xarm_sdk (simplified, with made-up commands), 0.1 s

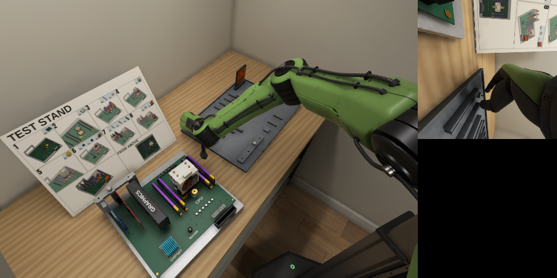R 172 -724 32, -56 -52 -64, 68 -74 0, 12, tips 15 28 124, 15 65 126, 6 43 74, -10 40 66. Base. Camera 390 -117 730, -25 -57 -78, -91 41 0
arm.set_servo_cartesian([172.2, -723.8, 31.7, -179.9, 49.9, 42.6])
arm.set_gripper_position(106)
arm.move_thumb(15.0, 27.5, 124.4)
arm.move_index(15.2, 65.5, 125.7)
arm.move_middle(6.1, 43.4, 74.1)
arm.move_ring(-9.8, 40.1, 66.1)
base.move(0.0, 0.0, 0.0)

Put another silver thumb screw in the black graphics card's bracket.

arm.set_servo_cartesian([172.1, -724.1, 27.5, -179.8, 49.8, 42.6])
arm.move_thumb(15.0, 27.7, 124.5)
arm.move_index(15.0, 65.9, 125.7)
arm.move_middle(5.7, 43.9, 74.7)
arm.move_ring(-9.9, 40.1, 65.7)
